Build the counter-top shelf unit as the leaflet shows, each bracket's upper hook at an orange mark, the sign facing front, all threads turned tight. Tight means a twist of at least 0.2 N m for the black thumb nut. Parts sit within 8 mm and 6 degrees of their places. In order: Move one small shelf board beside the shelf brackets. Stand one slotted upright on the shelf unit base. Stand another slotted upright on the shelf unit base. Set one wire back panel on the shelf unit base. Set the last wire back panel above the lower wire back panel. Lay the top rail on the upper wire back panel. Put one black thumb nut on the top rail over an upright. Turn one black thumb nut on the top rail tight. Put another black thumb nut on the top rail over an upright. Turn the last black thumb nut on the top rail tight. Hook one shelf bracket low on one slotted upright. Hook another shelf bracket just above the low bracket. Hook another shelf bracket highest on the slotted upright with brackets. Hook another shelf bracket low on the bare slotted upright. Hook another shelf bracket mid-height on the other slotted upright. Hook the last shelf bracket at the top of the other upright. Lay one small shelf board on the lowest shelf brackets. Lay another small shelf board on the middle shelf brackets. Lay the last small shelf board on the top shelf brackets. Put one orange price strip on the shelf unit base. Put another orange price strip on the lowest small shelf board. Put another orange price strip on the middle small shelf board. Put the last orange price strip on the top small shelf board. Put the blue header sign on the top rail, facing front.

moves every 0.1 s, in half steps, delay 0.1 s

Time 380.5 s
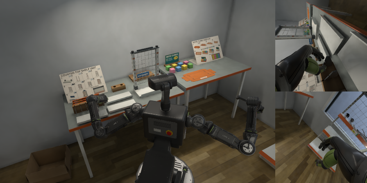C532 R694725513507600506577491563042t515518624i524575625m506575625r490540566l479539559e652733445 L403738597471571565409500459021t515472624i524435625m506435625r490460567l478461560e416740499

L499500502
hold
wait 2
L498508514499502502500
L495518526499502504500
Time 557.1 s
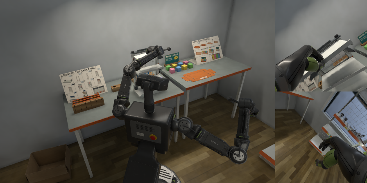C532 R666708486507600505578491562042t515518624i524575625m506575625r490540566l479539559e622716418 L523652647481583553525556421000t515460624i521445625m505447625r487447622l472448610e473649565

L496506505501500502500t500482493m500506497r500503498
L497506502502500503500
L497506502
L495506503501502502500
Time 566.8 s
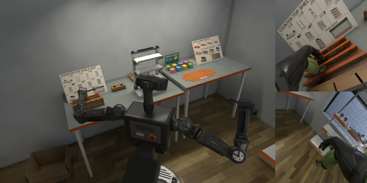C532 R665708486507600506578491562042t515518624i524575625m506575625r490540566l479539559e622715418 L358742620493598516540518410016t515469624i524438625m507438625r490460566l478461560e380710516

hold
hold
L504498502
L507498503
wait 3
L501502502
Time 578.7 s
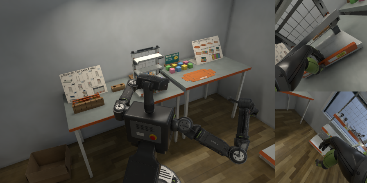C532 R665708486507600505578491562042t515518624i524575625m506575625r490540566l479539559e622715418 L524749646486597522541525413010t515467624i524442625m507441626r490457557l478458552e474688578

Lt501500500i500496500m500496500r500501502l500501501
Lt500499501m500498500l500500503
Lr500503504l500502505
L499494498506500501500r500503504l500501503
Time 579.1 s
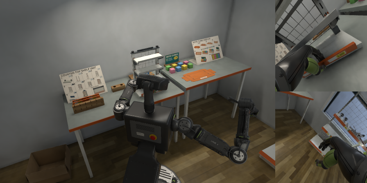C532 R666708486507600505578491562042t515518624i524575625m506575625r490540566l479539559e622715418 L524749646486597522541525413016t515469624i524438625m507437626r490458559l478459554e474688578

L500490496512500504500r500502504l500500503
L501488494516500507500l500500502
L504488491514500508500r500500502
L509490473511500507500t500501500r500500502
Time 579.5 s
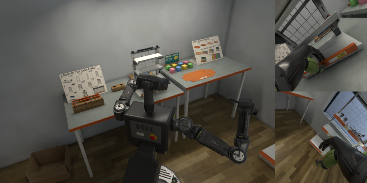C532 R666708486507600505578491562042t515518624i524575625m506575625r490540566l479539559e622715418 L524747646483594530540534415015t515468625i524438625m507437626r490461563l478460557e475687578

L512490455509500504500l501500501
L497488438r500499501e486472499
L471484429499500498500r500499501
L434482438r500499501l500501501
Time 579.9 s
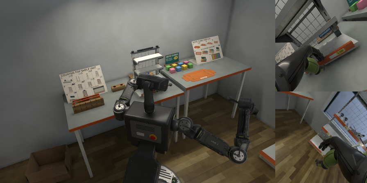C532 R666708486507600505578491562042t515518624i524575625m506575625r490540566l479539559e622715418 L524744633481592535539540417016t515469625i524438625m507437626r490460565l479460559e471682578

L409482450496500498500
L394484462494500499500
L391486468494500499500e394474492
L391488475494500499500e395478485
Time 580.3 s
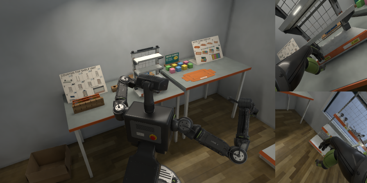C532 R665708486507600506578491562042t515518624i524575625m506575625r490540566l479539559e622715418 L506741625482593533539538416016t515469625i524438625m507437626r490460566l478461559e449677578

L391490483494500499500e390490478
L388492494494500499500e390494469
L387496503494500499500e392498461
L389496510496500498500e395506454
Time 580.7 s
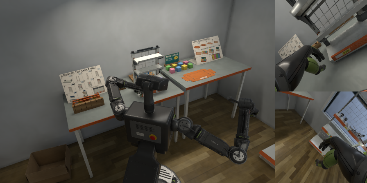C532 R665708486507600506578491562042t515518624i524575625m506575625r490540566l479539559e622716418 L479739623484594530539534415016t515469625i524438625m507437626r490460566l478461559e426675572

L391496513496500498500e393524448
L390496516496500498500e399538442
L387498515496500498500e409536436
L387496515e418530431
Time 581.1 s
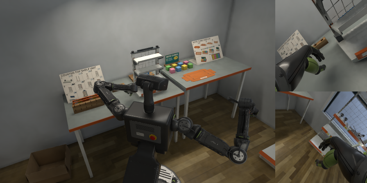C532 R665708486507600506578491562042t515518624i524575625m506575625r490540566l479539559e622716418 L459738625486595528540531414016t515469625i524438625m507437626r490460566l478461559e404682559

L390494516497500499500
L392496515496500498500
L392498515
L391496518499500498500
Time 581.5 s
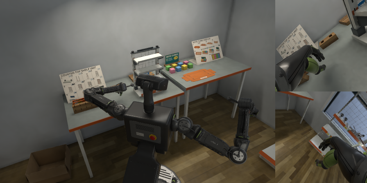C532 R665708486507600506578491562042t515518624i524575625m506575625r490540566l479539559e622716418 L435737628487596525540528413016t515469625i524438625m507437626r490460566l478461559e390689544

L391496518496502498500
L392496515
L392496515497500499500
L392498512497500499500
